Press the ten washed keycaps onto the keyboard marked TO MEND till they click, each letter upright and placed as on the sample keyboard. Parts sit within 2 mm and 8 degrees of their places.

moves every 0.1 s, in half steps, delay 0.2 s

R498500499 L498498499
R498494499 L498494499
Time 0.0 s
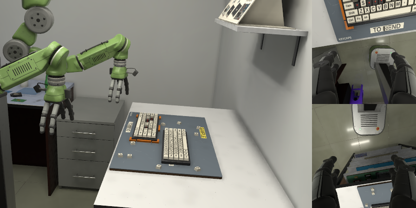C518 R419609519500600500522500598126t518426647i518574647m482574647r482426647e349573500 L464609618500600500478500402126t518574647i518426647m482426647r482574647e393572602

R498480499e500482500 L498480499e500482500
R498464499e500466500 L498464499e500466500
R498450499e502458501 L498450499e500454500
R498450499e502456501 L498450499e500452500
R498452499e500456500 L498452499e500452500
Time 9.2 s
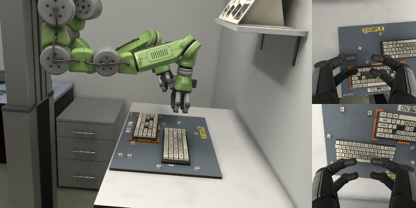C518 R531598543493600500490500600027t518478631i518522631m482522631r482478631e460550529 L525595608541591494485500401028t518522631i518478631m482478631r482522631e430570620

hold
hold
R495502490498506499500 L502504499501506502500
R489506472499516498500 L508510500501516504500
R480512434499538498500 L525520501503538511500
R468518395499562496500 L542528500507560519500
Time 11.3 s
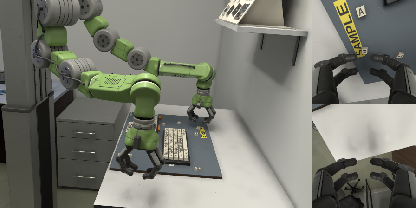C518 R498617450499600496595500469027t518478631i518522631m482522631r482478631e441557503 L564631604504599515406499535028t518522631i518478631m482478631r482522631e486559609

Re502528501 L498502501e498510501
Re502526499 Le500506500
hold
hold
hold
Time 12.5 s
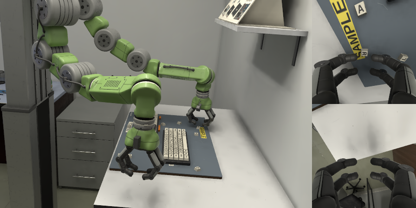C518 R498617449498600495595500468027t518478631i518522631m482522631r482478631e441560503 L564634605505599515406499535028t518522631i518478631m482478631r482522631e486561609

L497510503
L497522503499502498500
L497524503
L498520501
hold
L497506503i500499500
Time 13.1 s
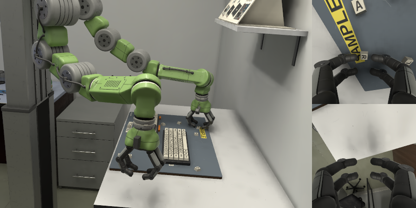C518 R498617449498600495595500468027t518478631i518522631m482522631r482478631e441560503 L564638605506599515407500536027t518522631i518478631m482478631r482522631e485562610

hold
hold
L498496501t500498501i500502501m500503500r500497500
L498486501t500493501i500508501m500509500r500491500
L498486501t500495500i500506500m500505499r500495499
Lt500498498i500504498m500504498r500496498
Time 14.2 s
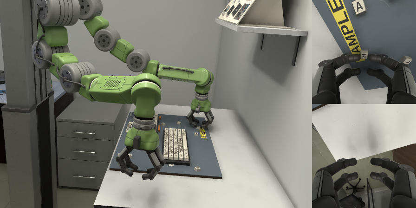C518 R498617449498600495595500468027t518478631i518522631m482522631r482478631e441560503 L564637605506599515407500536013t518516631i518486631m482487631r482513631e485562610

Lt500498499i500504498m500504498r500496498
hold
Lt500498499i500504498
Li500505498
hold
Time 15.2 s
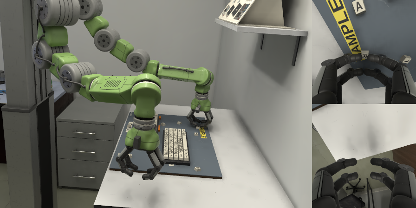C518 R499617449498600495595500468027t518478631i518522631m482522631r482478631e441560503 L564634605506599515407501536009t518514631i518488631m482492629r482508629e485562610

L481456501500530500500
L467476499500552500500
L451490498501576502500
L441496495501590502500
L435500494500598500500
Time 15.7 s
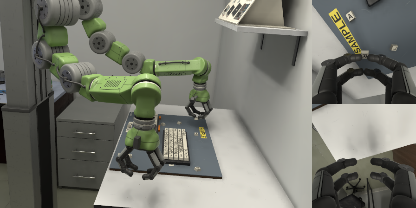C518 R498617449498600495595500468027t518478631i518522631m482522631r482478631e441560503 L561625605510599513417501556009t518514631i518488631m482492629r482508629e478566611

L433502493500600500500
L429502492500600500500
L430500490501600502500
L426500491501602502500
L424502490499602502500
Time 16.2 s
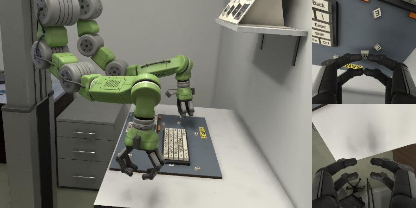C518 R498617449498600495595500468027t518478631i518522631m482522631r482478631e441560503 L542624602517599500500500600009t518514631i518488631m482492629r482508629e456578615

L421502492500600500500
L421500493500600500500
L418500497501600502500
L418500497501598502500
L425502499499590502500
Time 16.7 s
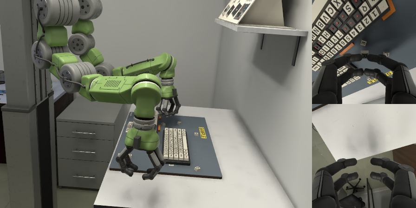C518 R498617449498600495595500468027t518478631i518522631m482522631r482478631e441560503 L524624599512599488574499567009t518514631i518488631m482492629r482508629e443582618

L435502502499576502500
L458502502499550502500
L479502502499526502500
L491510502500510500500
L498520501
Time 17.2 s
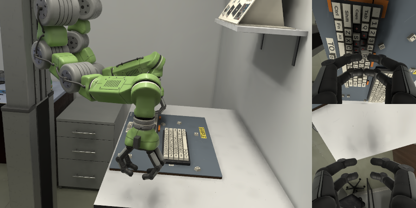C518 R498617449498600495595500468027t518478631i518522631m482522631r482478631e441560503 L506624599501599484600499500009t518514631i518488631m482492629r482508629e432584620

L498522501
L498518501
L499510502
L499502502500500500500
hold
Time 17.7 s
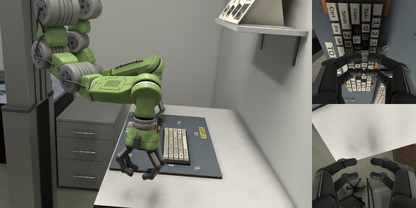C518 R499617449498600495595500468027t518478631i518522631m482522631r482478631e441560503 L505629599500599484600500496009t518514631i518488631m482492629r482508629e431585620

hold
L496502499
L497504497
L497506497
L498506499
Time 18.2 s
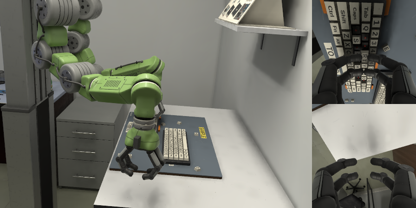C518 R498617449498600495595500468027t518478631i518522631m482522631r482478631e441560503 L505630598500599484600500496009t518514631i518488631m482492629r482508629e431585620

L499508502
L499510502
hold
Lt500496498m500502500r500498500
hold
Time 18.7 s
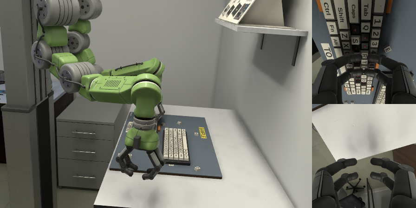C518 R498617449498600495595500468027t518478631i518522631m482522631r482478631e441560503 L505632598500599484600500496009t518513631i518488631m482492629r482508629e431586620

hold
Lt500498499i500503499m500501499r500499499
L498500501t500501500i500501500m500499500r500501500
Li500499500
L498498501t500502500i500498500m500498500r500502500
L498496501t500503500i500497500m500497500r500503500
L498494501t500504500i500496500m500494500r500506500
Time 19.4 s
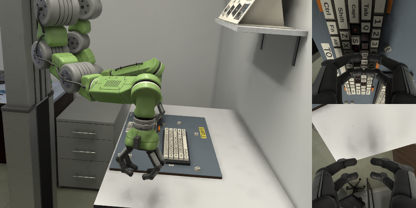C518 R498617449498600495595500468027t518478631i518522631m482522631r482478631e441560503 L505632598500599484600500496011t518514631i518488631m482492629r482508629e431586620

L498494501t500501500m500494501r500506501
Lm500495501r500505501
Lr500503501
hold
Lt500495500i500503500m500502501r500498501
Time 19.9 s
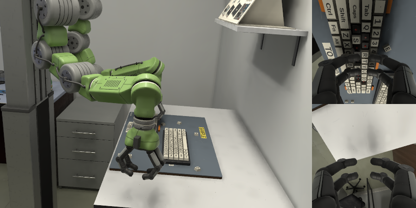C518 R498617449498600495595500468027t518478631i518522631m482522631r482478631e441560503 L505631598500599484600500496017t518517631i518484631m482485630r482515630e430585620

L499498498t500494500i500505500m500505500r500495500
L498498493t500495500i500505500m500505500r500495500
Lt500496500i500505500m500505500r500495500
L498498499t500497500i500505500m500505500r500495500
Lt500497500i500505500m500505500r500495500
Lt500496500i500505500m500505500r500495500
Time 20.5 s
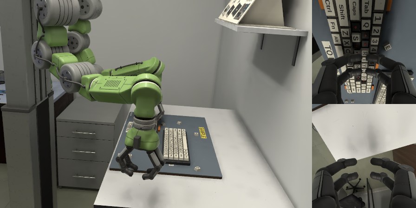C518 R498617449498600495595500468027t518478631i518522631m482522631r482478631e441560503 L505631597500599484600500496005t518510631i518489631m482490631r482510631e431585620

Lt500496500
L499502502t500497498i500506497m500506497r500494497
Lt500498498i500505497m500505497
L498502501i500505497m500505497
L496510501
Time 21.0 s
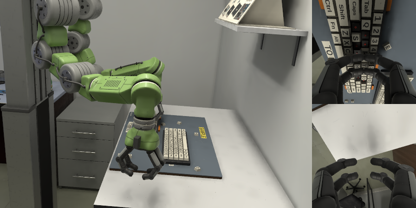C518 R498617449498600495595500468027t518478631i518522631m482522631r482478631e441560503 L505631597500599484600500496000t518506631i518494632m482494632r482506632e431585620

L496520501
L495528503t500496498i500507496m500508495r500492495
L495536503t500491495i500514492m500515490r500485490
Lt500488493i500520488m500521484r500479484
L494532505i500520490m500521485
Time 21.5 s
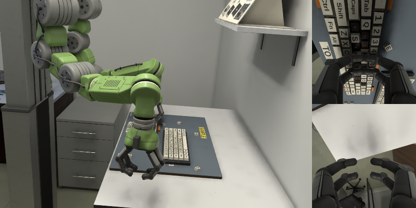C518 R498617449498600495595500468027t518478631i518522631m482522631r482478631e441560503 L505632597501599485600499496000t518506628i518494628m482494631r482506631e430586620

Lt500489495r500480485
Lt500489496i500520491m500520486
L494528505i500519491m500519486r500480486
L494516505t500496499i500512496m500511491r500488491
L493500502t500508503i500496502m500496498r500504498
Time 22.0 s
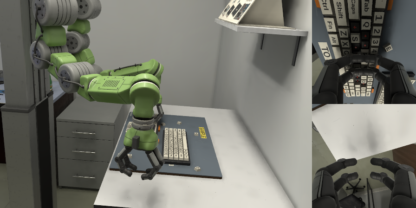C518 R498617449499600495595500468027t518478631i518522631m482522631r482478631e441560503 L505633597501599486600498496000t518505626i518494626m482495630r482505630e430586620

L492478498495502503500t500516505i500485503m500484500r500515500
L491460487496506501500t500515503i500483503m500484501r500516501
L480462455498520501500
L466478423500534500500
L456490395500546500500t500501500
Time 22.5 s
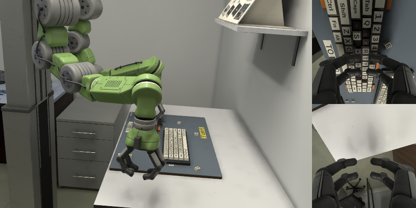C518 R499617450498600495595500468027t518478631i518522631m482522631r482478631e442560503 L504629596499599485600500494019t518519631i518484630m482483630r482516630e430585620

L451496377499552502500
L450500371498556501500
L450500371498556501500
L450500371498556501500
L450498371498558499500
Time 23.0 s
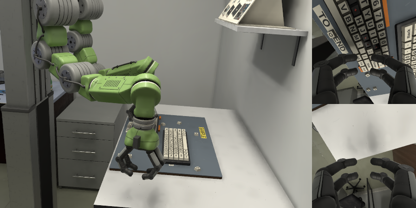C518 R498617449498600495595500468027t518478631i518522631m482522631r482478631e441560503 L493626568493599487589500454028t518522631i518478630m482478630r482522631e433583615

L450498371498558499500
L451498375498556501500
L453498382498554501500
L459500396498546501500
L471504427498532499500
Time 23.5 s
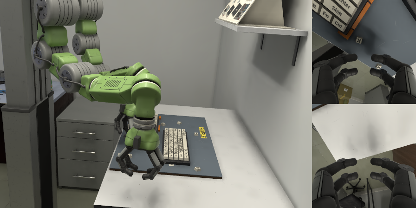C518 R498617449498600495595500468027t518478631i518522631m482522631r482478631e441560503 L480626534487599493553501415028t518522631i518478630m482478630r482522631e442580598

L483512458496520499500
L492524483
L499532498
L499532502
L499524502
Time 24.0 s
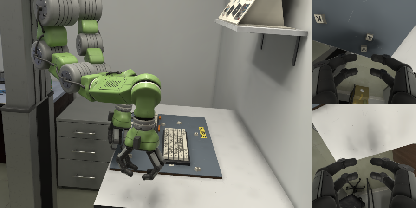C518 R498617449498600495595500468027t518478631i518522631m482522631r482478631e441560503 L473629516485599496529501404028t518522631i518478630m482478630r482522631e444577585

L499512502
hold
hold
hold
L495506503500502500500t500496500i500503500m500502500r500497500
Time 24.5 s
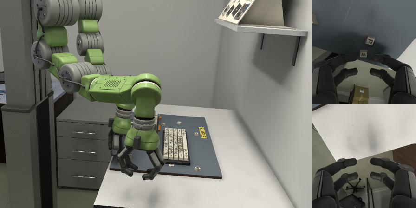C518 R498617449498600495595500468027t518478631i518522631m482522631r482478631e441560503 L473634516485599495529500404028t518522631i518478630m482478630r482522631e444578586

L493514504500504500500t500490500i500508500m500508500r500491500
L495512503t500497500i500503500m500503500r500497500
L498504501t500499499i500503499m500503499r500497499
Lt500501500i500502500m500502500r500498500
Lt500497500i500505500m500504500r500495500
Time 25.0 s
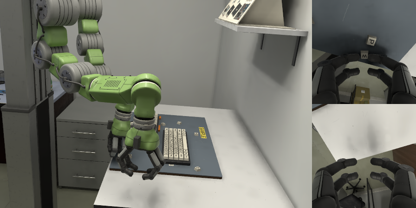C518 R498617449498600495595500468027t518478631i518522631m482522631r482478631e441560503 L473637516485599496528500404017t518516631i518483630m482483630r482517631e444578586

Lt500496500
Lt500496500i500505500m500504500r500496500
Lt500499500i500501500m500501500r500499500
Lt500499499i500503498m500502499r500497498
Lm500502499r500497498
